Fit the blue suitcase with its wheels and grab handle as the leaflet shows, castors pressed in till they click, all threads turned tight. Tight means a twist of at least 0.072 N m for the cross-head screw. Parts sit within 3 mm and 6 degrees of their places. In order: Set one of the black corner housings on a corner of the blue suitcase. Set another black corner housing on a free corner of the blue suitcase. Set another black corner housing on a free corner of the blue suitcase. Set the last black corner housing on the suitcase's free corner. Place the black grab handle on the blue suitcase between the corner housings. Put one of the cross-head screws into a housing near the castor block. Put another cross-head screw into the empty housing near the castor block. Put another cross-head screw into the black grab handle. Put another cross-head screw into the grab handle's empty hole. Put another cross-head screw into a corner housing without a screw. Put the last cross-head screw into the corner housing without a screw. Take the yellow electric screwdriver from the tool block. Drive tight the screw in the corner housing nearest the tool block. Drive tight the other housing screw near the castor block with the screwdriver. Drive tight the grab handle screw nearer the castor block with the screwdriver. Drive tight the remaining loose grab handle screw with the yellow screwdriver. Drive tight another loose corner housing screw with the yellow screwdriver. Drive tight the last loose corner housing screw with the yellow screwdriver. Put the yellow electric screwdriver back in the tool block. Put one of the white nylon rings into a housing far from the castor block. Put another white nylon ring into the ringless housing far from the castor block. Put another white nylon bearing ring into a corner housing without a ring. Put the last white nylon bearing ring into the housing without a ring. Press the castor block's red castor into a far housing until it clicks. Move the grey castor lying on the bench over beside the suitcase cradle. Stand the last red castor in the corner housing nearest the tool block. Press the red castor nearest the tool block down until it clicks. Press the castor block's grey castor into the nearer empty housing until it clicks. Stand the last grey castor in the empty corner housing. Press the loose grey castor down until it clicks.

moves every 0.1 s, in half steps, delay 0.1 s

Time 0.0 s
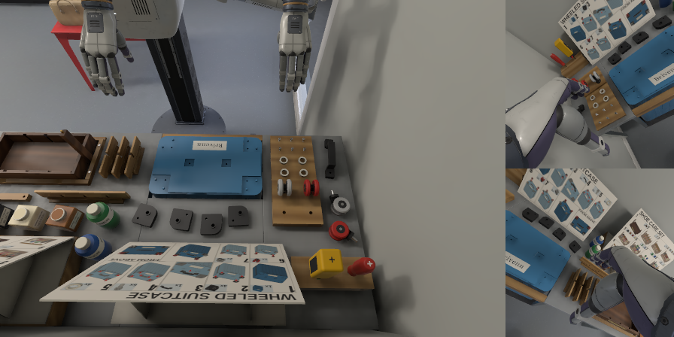C560 R420611379500600500499500400096t515488623i521606624m504606625r487607622l472604602e337563397 L521618390500600500501500600096t515512623i521394624m504394625r487393622l472396602e543620476

hold
R500496500 L500496500
R500488500e500488500 L500488500e500488500
R500476500e500476500 L500476500e500476500
R500466500e500464500 L500466500e500464500
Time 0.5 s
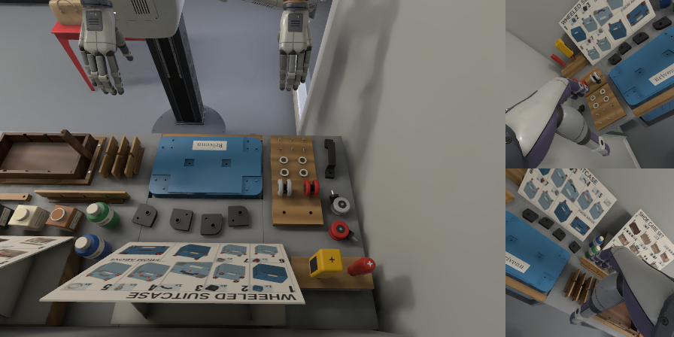C560 R420609379500600500499500400096t515488623i521606624m504606625r487607622l472604602e337562397 L521616390500600500501500600096t515512623i521394624m504394625r487393622l472396602e543619476

R500456500e500458500 L500456500e501458498
R500446500e499452502 L500444500e502448497
R500450500e499454502 L500450500e501452498
R500456500e500456500 L500456500e500456500
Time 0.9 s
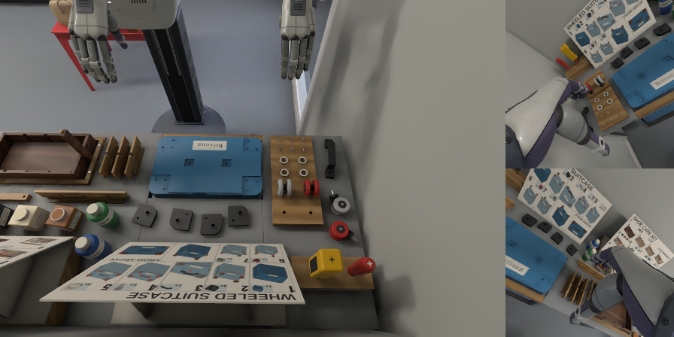C560 R420600379500600500499500400096t515488623i521606624m504606625r487607622l472604602e337554397 L521606390500600500501500600096t515512623i521394624m504394625r487393622l472396602e543610475

R500454500e500456500 L500456500e500456500
R500458500e500456500 L500458500e500458500
R500456500e500456500 L500458500e500458500
R500456500e500456500 L500456500e500458500
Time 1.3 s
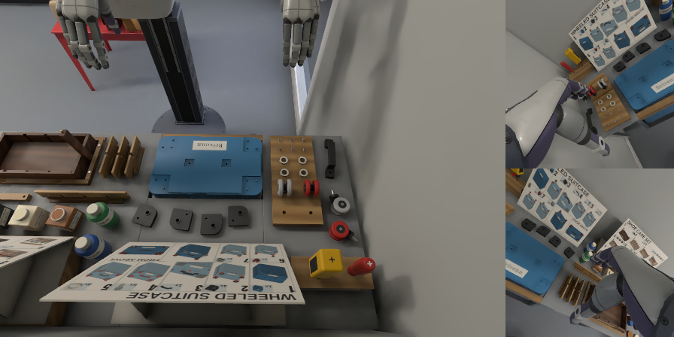C560 R420591379500600500499500400096t515488623i521606624m504606625r487607622l472604602e337545397 L521597390500600500501500600096t515512623i521394624m504394625r487393622l472396602e543601475

R500456500e500456500 L500454500e500454500
R500456500e500456500 L500456500e500456500
R500460500e500458500 L500460500e499458502
R500456500e500456500 L500458500e500456500
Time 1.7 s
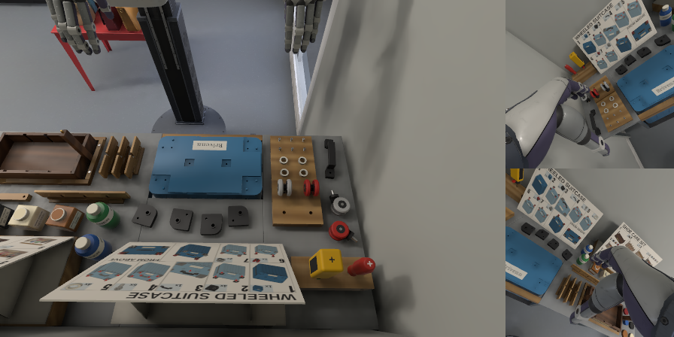C560 R420581379500600500499500400096t515488623i521606624m504606625r487607622l472604602e337536397 L521588390500600500501500600096t515512623i521394624m504394625r487393622l472396602e543592475

R500458500e500458500 L500458500e500458500
R500460500e500460500 L500460500e500460500
R500462500e500460500 L500460500e500460500
R500460500e500460500 L500460500e499460502
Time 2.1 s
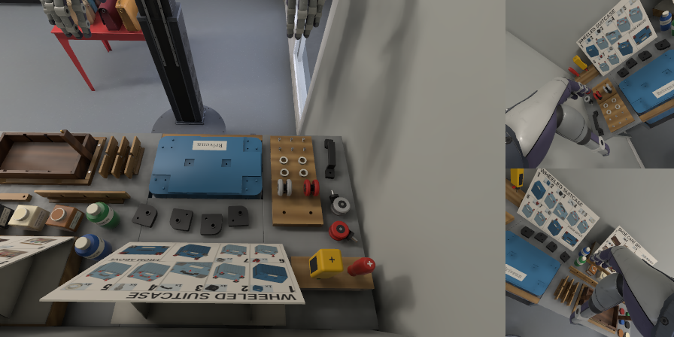C560 R420573379500600500499500400096t515488623i521606624m504606625r487607622l472604602e337527397 L521580390500600500501500600096t515512623i521394624m504394625r487393622l472396602e543583475

R500460500e500460500 L500460500e500460500
R500464500e500462500 L500464500e499464502
R500474500e499466497 L500474500e497470505
R500486500 L500486500
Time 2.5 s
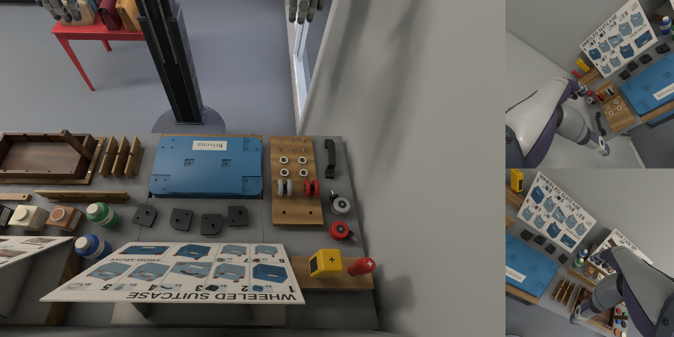C560 R420565379500600500499500400096t515488623i521606624m504606625r487607622l472604602e337519397 L521572390500600500501500600096t515512623i521394624m504394625r487393622l472396602e543575475

hold
hold
hold
hold
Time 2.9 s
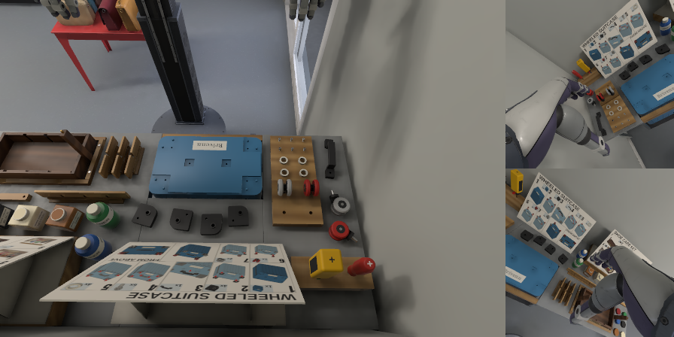C560 R420564379500600500499500400096t515488623i521606624m504606625r487607622l472604602e337516397 L521571390500600500501500600096t515512623i521394624m504394625r487393622l472396602e543573476

hold
B500500499
B500503493
B500508481
B500515468
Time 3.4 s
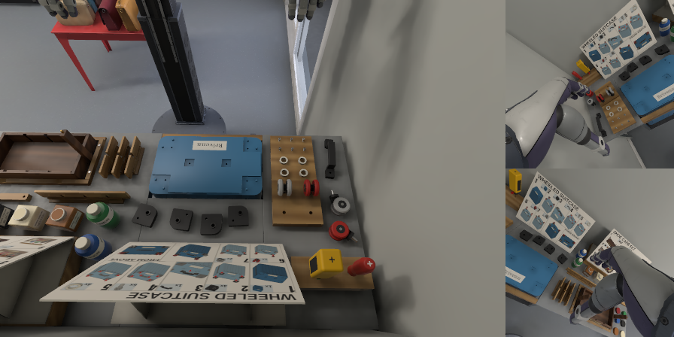C560 R419564379500600500497500400096t515488623i521606624m504606625r487607622l472604602e337516397 L520571389500600500503500600096t515512623i521394624m504394625r487393622l472396602e543573475

B499520456
B499525446
B498529437
B495532429
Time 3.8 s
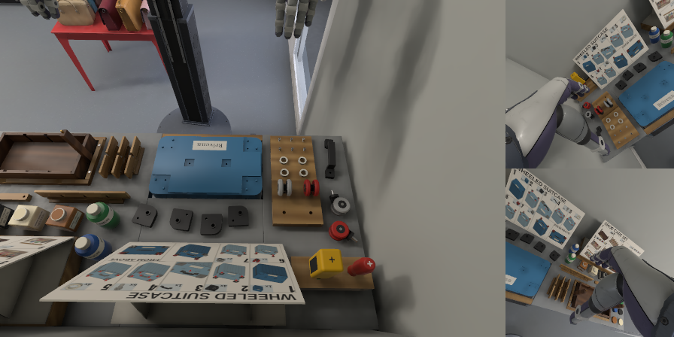C560 R414564378500600500486500401096t515488623i521606624m504606625r487607622l472604602e334516406 L515571376500600500514500599096t515512623i521394624m504394625r487393622l472396602e548573458

B494534425
B492534424
B489534423
B489532425
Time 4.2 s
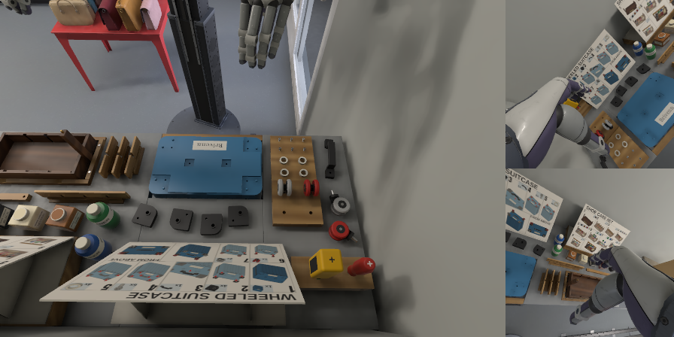C560 R403564381500600500462500408096t515488623i521606624m504606625r487607622l472604602e332516426 L500571354500600500538500592096t515512623i521394624m504394625r487393622l472396602e552573429

B488530429
B487525437
B487522444
B489517455
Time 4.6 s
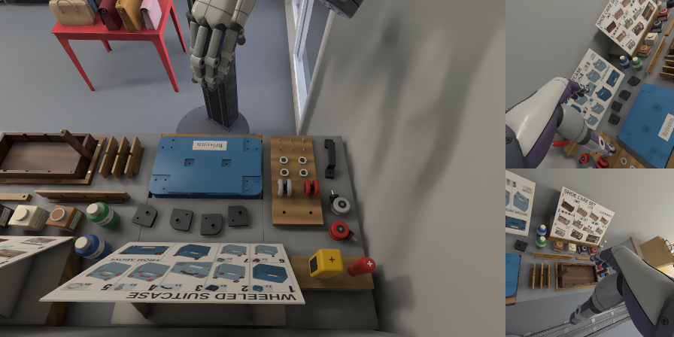C560 R394564388500600500444500417096t515488623i521606624m504606625r487607622l472604602e334516447 L484571342500600500556500583096t515512623i521394624m504394625r487393622l472396602e550573404

B492512466
B495508478
hold
hold
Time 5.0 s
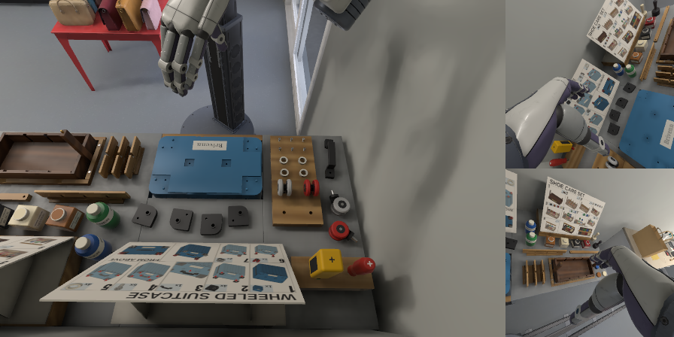C560 R391564393500600500437500423096t515488623i521606624m504606625r487607622l472604602e337516459 L477571339500600500563500577096t515512623i521394624m504394625r487393622l472396602e547573392

hold
hold
hold
hold
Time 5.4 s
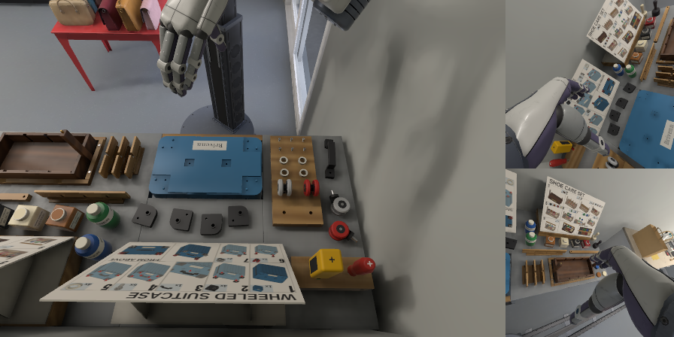C560 R391564393500600500437500423096t515488623i521606624m504606625r487607622l472604602e337516459 L477571339500600500563500578096t515512623i521394624m504394625r487393622l472396602e547573393

hold
hold
hold
E502500
E519503
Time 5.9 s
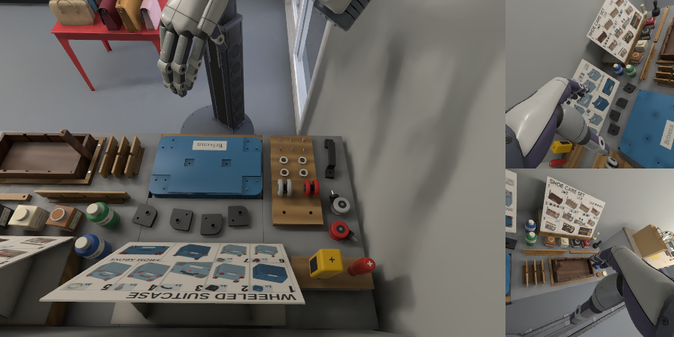C560 R391564393500600500437500423096t515488623i521606624m504606625r487607622l472604602e337516459 L477571339500600500563500578096t515512623i521394624m504394625r487393622l472396602e547573393

E548508
E579514
E599518
E600518
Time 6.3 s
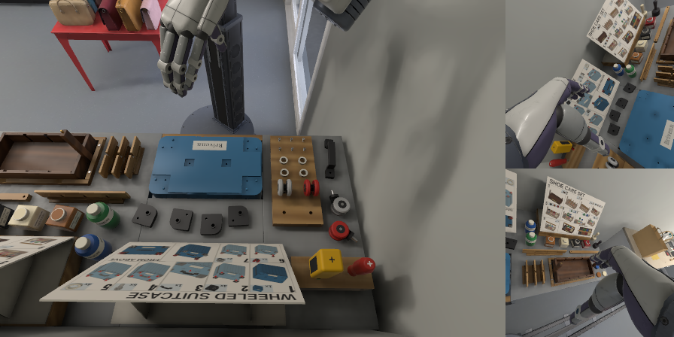C560 R391564393500600500437500423096t515488623i521606624m504606625r487607622l472604602e337516459 L477571339500600500563500578096t515512623i521394624m504394625r487393622l472396602e547573392

E580514
hold
hold
hold
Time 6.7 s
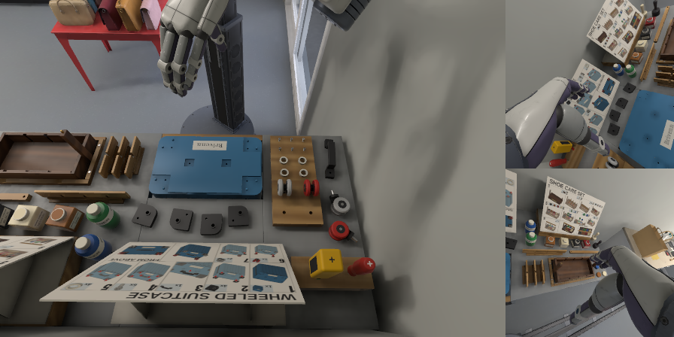C560 R391564393500600500437500423096t515488623i521606624m504606625r487607622l472604602e337516459 L477571339500600500563500578096t515512623i521394624m504394625r487393622l472396602e547573392

hold
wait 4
Li501500500r500505501
Lm501500500r500528499l501515506
Li502500500m502500500r501560478l505546502
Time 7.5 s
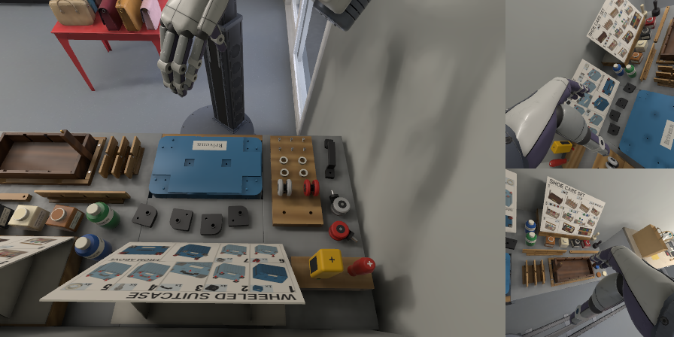C560 R391564393500600500437500423096t515488623i521606624m504606625r487607622l472604602e337516459 L477571339500600500563500578096t515512623i521394624m504394625r487394622l472396602e547573392

Lr502560452l507564478
Lr504537447l506549454
Ll503522458
Ll500501478
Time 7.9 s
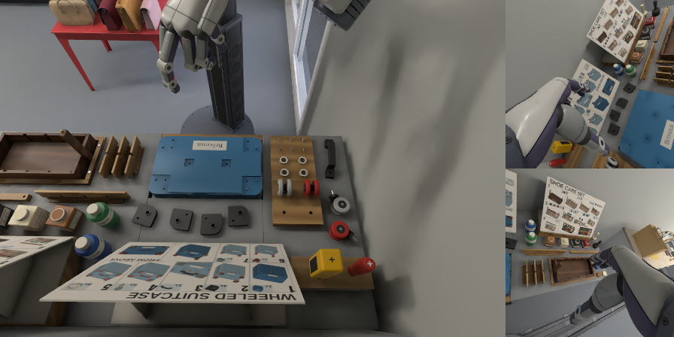C560 R391564393500600500437500423096t515488623i521606624m504606625r487607622l472604602e337516459 L477571339500600500563500578096t515512623i523395624m506394625r490457590l477452596e547573392

Lr500499497l500499493
L500512496500498500500t500491501i501513501m500509500r500500499l501499496
L498540486500492500500t500488501i501515501m500512500
L496572476500486500500t500488501i500513500m500512500
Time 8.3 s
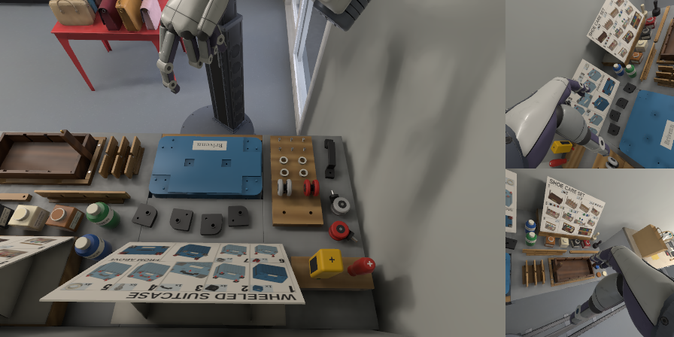C560 R391564393500600500437500423096t515488623i521606624m504606625r487607622l472604602e337516459 L477571339500600500563500578096t515511623i523397625m506395625r490460567l478461561e547573393

L495596467500480500500t500495500i500504500m500505500
L495608463500478500500t500494500i500502500m500505500
L493612462500476500500t500497500i500502500m500501500
L493612462500476500500t500491501i500505500m500504500r500499498l500500499e503512512
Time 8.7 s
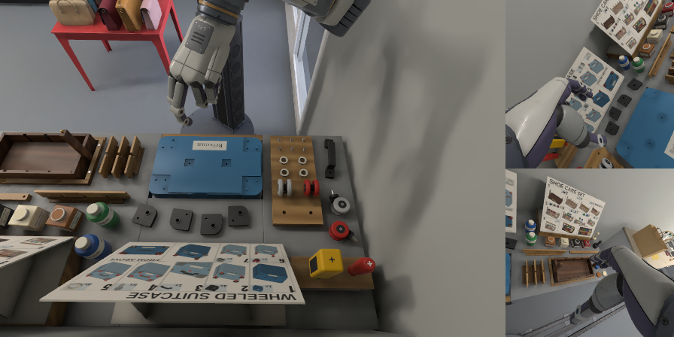C560 R391564393500600500437500423096t515488623i521606624m504606625r487607622l472604602e337516459 L476589333500600500552500585076t515499624i524410625m506407625r490460566l479461560e548579397

L493612462498478499500t500497500i500501500m500501500r500500499l500500499e500504504
L494612460498478499500t500499500i500499500m500503500l501500500e496506498
L494612460497476501500r500500501l500500501e491508491
L494612460499476502500t500502500e483514485
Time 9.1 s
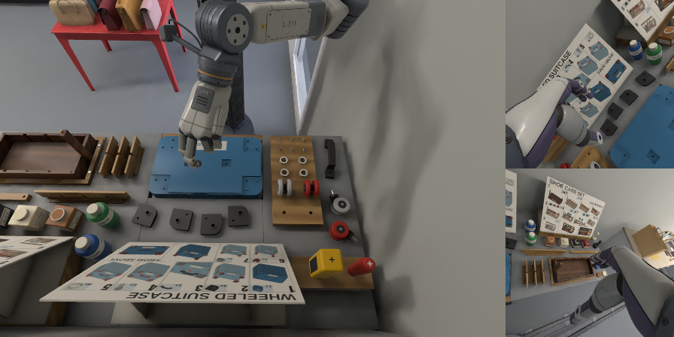C560 R391564393500600500437500423096t515488623i521606624m504606625r487607622l472604602e337516459 L474613325501600501538499593068t515494625i524412625m506410625r490460565l479461559e547581398

L494612460500476500500e472528480
L492612459498476499500
L492612459497476501500
L494614460499476502500
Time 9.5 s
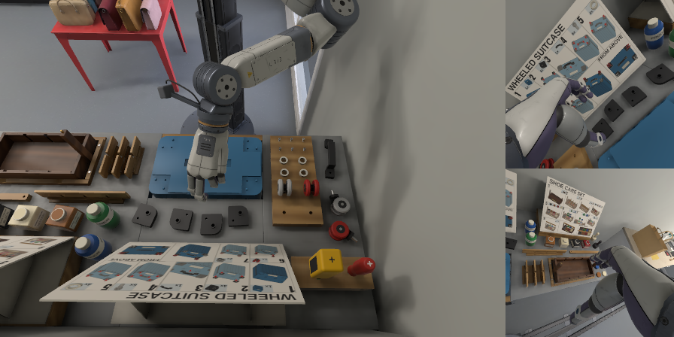C560 R391564393500600500437500423096t515488623i521606624m504606625r487607622l472604602e337516459 L473636317500600501522499598069t515495625i524411625m506411625r490460566l479461560e542587394

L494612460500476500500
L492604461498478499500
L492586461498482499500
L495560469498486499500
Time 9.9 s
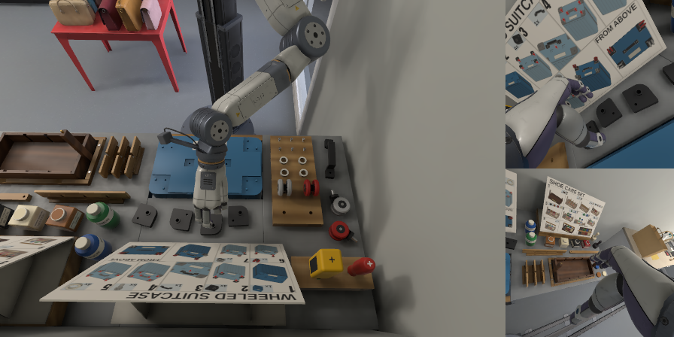C560 R391564393500600500437500423096t515488623i521606624m504606625r487607622l472604602e337516459 L472659309500600501506499600070t515495625i524411625m506411625r490460566l478461560e530602394

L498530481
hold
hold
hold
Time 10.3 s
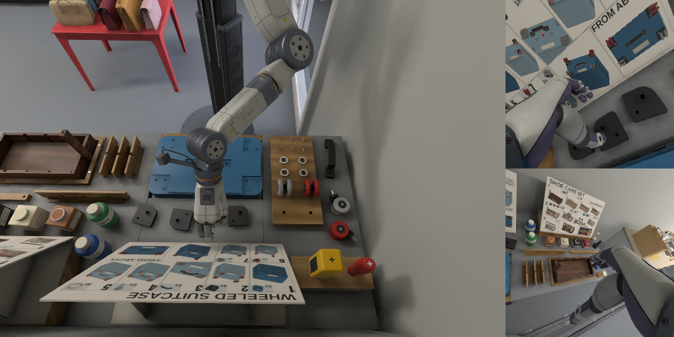C560 R391564393500600500437500423096t515488623i521606624m504606625r487607622l472604602e337516459 L471667304500600500500500600070t515495625i524411625m506411625r490460566l478461560e523607393

L500500529
L498500552
L499500546
hold
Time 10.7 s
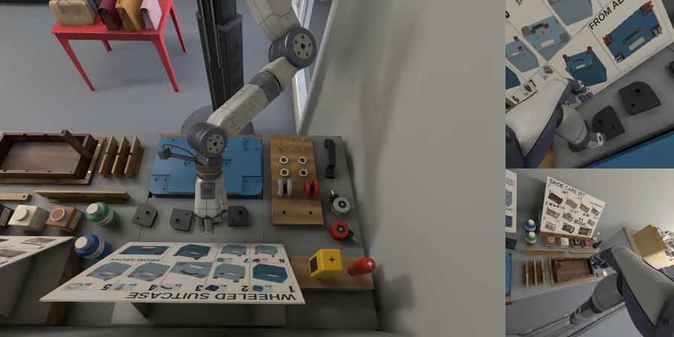C560 R391564393500600500437500423096t515488623i521606624m504606625r487607622l472604602e337516459 L471667310500600500500500600070t515495625i524411625m506411625r490460566l478461560e526607396

hold
hold
hold
hold
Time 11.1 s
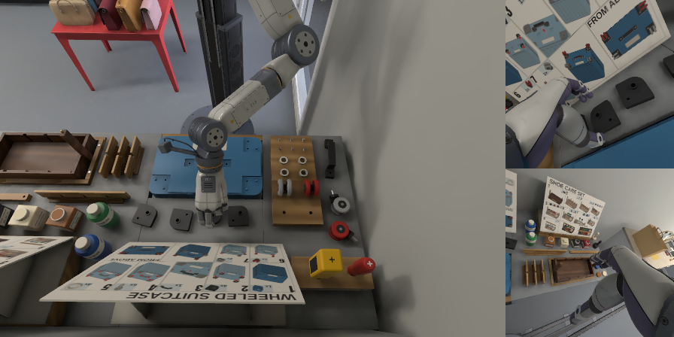C560 R391564393500600500437500423096t515488623i521606624m504606625r487607622l472604602e337516459 L471667312500600500500500600070t515495625i524411625m506411625r490460566l478461560e527607398

L499516497
L498534495
L497540497502498501500
L499534497
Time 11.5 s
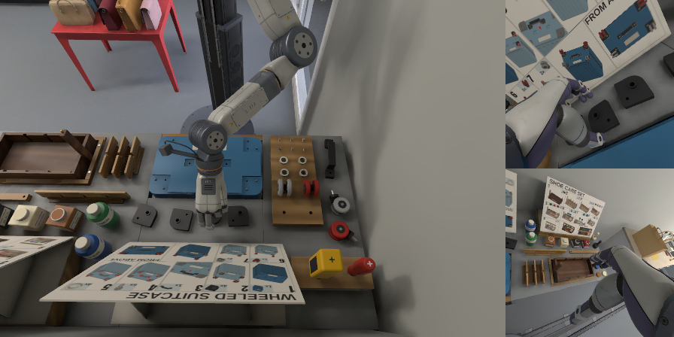C560 R391564393500600500437500423096t515488623i521606624m504606625r487607622l472604602e337516459 L470670312500600500500500600070t515495625i524411625m506411625r490460566l478461560e526609398

L500526500
L502518501
L499510502
hold
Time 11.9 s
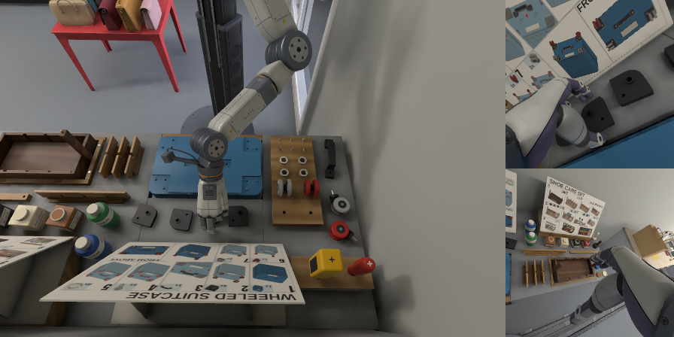C560 R391564393500600500437500423096t515488623i521606624m504606625r487607622l472604602e337516459 L470676311500600501499499600070t515495625i524411625m506411625r490460566l478461560e523611398

hold
hold
Lt500496500i500505500m501505500
hold
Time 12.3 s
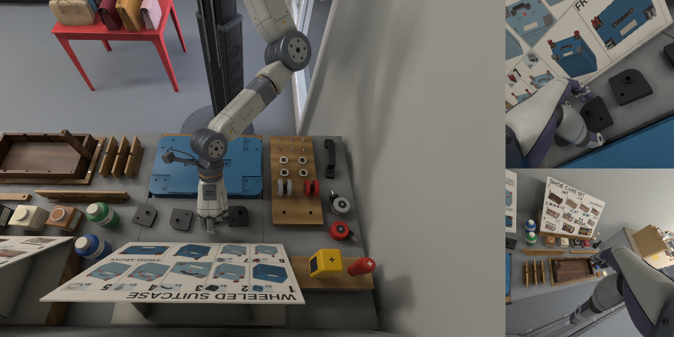C560 R391564393500600500437500423096t515488623i521606624m504606625r487607622l472604602e337516459 L470676311500600501499499600069t515495625i524411625m506411625r490460566l478461560e523611398

Lt500496500i500505500m500505500
Lt500496500i500505500m500505500
Lt500496500i500505500m500505500
Lt500496500i500505500m500505500
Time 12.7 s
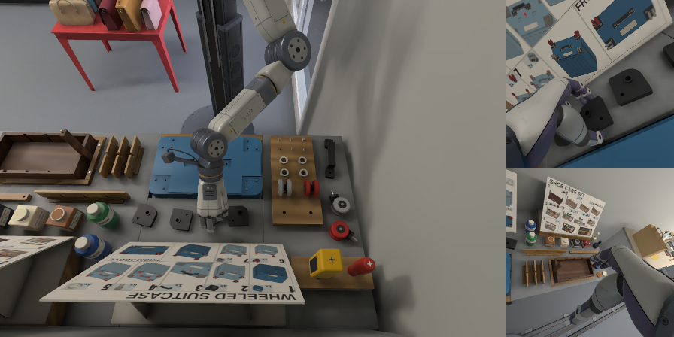C560 R391564393500600500437500423096t515488623i521606624m504606625r487607622l472604602e337516459 L470676311500600501499499600058t515491625i524418625m506418625r490460566l478461560e523611398

Lt500501500i500505500m500505500
Lt500496500i500502500m500502500l500500499
Lt501486499i499505500m500505499r500500497l500500497
Lt501476497i499507499m500507498l501500497
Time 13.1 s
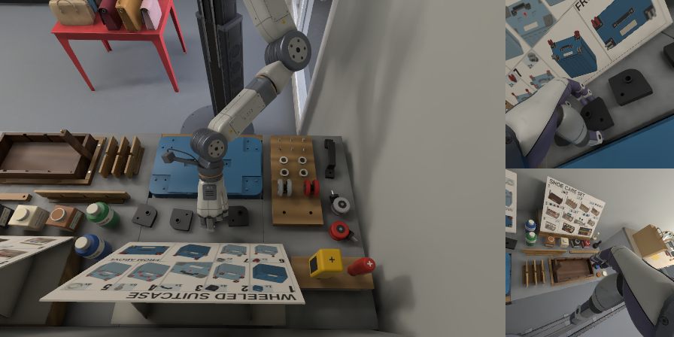C560 R391564393500600500437500423096t515488623i521606624m504606625r487607622l472604602e337516459 L470676311500600501499499600055t515491625i524421625m506421626r490460566l478461560e523611398

Lt501477497i499509499m500509498r500500497
Lt501477496i499512498m499512497r500500497l501499497
Li499513498r500500497
hold
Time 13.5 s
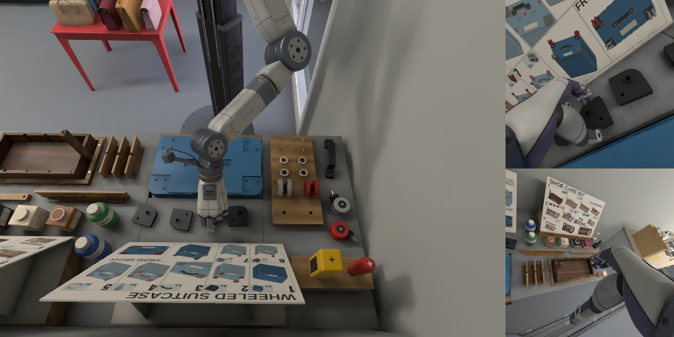C560 R391564393500600500437500423096t515488623i521606624m504606625r487607622l472604602e337516459 L470676311500600501499499600053t515488624i523420625m506420625r490460562l479460556e523611398

Lm500512497r500500497l500500498
L500496500
L500484500
L504468502r500499498l500499498
L520454514
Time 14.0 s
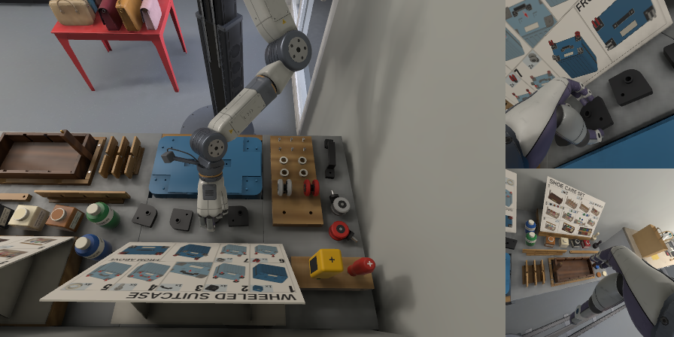C560 R391564393500600500437500423096t515488623i521606624m504606625r487607622l472604602e337516459 L470675311500600501499499600053t515488624i523421625m506421625r490460559l479460553e523611398

L543448531500502500500e564456514
L567464551r499499498l500499499e582446531
L582486562500502500500e586446548
L589498570
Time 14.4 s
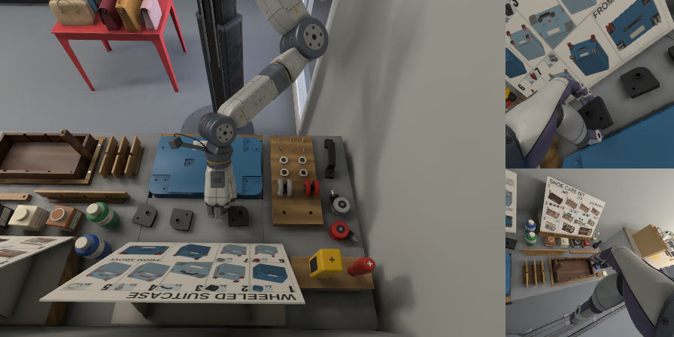C560 R391564393500600500437500423096t515488623i521606624m504606625r487607622l472604602e337516459 L476667315500600500500500600053t515488624i523421625m506421625r491459557l478459552e535603402

L586500566r500498499
L573504556502502501500
L555508543
L531508523
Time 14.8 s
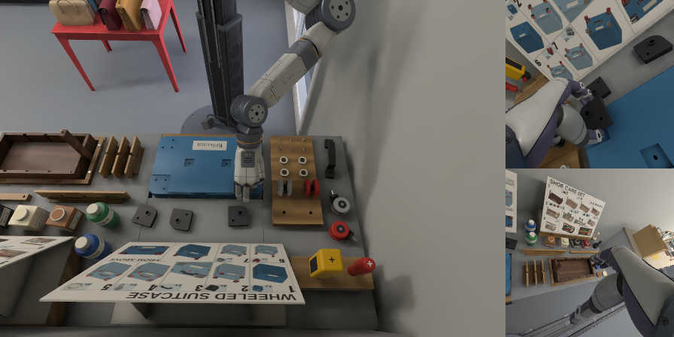C560 R391564393500600500437500423096t515488623i521606624m504606625r487607622l472604602e337516459 L494666329500600500500500600053t515488624i523421625m506421625r490458556l478458551e549593414

L515506511501500498500
hold
hold
hold
